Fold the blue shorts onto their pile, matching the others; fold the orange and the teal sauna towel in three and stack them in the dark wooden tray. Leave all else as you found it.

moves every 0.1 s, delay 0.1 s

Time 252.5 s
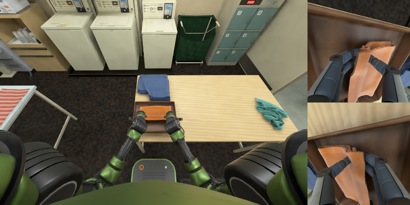C558 R534706340501596529490529405005t500477644i512500644m488498645e564656224 L482706342500596529495471595007t500523644i512499645m488499646e440657230 E500557

Rt500499500i500518502m500517501 Lt500501499i500483501m500483501
R500500499498500500500t500487501i500529502m500530501 L500500499498500500500t500513501i500472501m500472501
R499500499497500500500t500484502i500534502m500535501 L500500499497500500500t500517501i500467501m500466500
R499500499496500500500t500485501i500526500m500528500 L501500499496500500500t500516502m500473500
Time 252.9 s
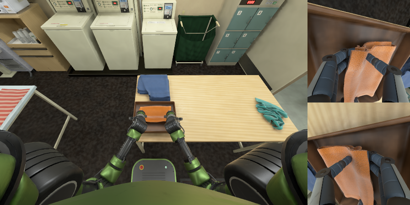C558 R534706340501596528490528404029t500471645i512518646m488517647e564656224 L482706341500596528495472596030t500528645i512481646m488482647e440657230 E500557

R499501499495500500500t500494501i500514500m500515500 L501501498495500500500t500507501m500486500
R500501498495500500500i500505500 L500501499495500500500t500501500i500495500
R500500498495500500500 L500501499495500500500i500499500
R500500498495500500500 L500500498495500500500m500501500
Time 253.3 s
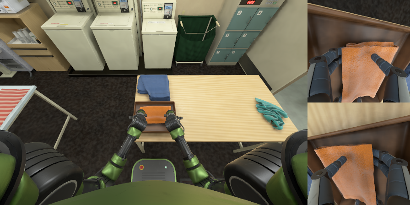C558 R534706339500598522490522403058t500462646i512537647m488537647e563657226 L482706341500598522495478597059t500539646i512463646m488462647e442657232 E500557

R499500498494500500500 L500500497494500500500
R500501497494500500500 L500500497494500500500
R500501497494500500500 L500500497495500500500
R500501496495500500500 L501501496495500500500
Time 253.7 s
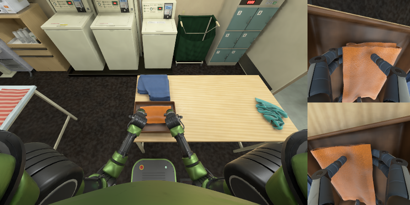C558 R534706339500599515490515402058t500462646i512538647m488537647e562657229 L482706341500599515495485599058t500538645i512463646m488463647e443658235 E500557

R499500496495500500500 L500501496495500500500
R500500495495500500500 L500501495495500500500
R499500495496500500500 L500500495495500500500
R500500494496500500500 L500499494496500500500
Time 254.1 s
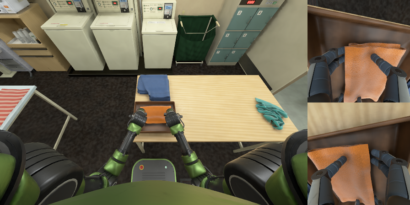C558 R533706338500600509490509401058t500462646i512538647m488537647e561658231 L481706339500600509495491599058t500538645i512463646m488463647e444658236 E500557

R500499494496500500500 L500499493496500500500
R500498492496500500500 L500499492496500500500
R500498492496500500500 L500498491496500500500
R500498492497500500500 L500498491497500500500
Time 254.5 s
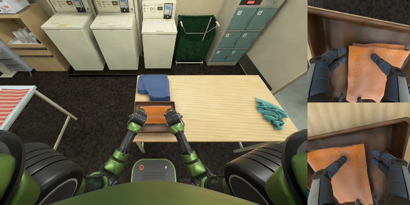C558 R533705336500600504490504401058t500462646i512538647m488537647e561658232 L481705337500600504495496600058t500538645i512463646m488463647e444658237 E500557

R500498492497500500500 L500498492497500500500
R500499493 L500499493
R500500494498500500500 L500499494
L500500496499500500500
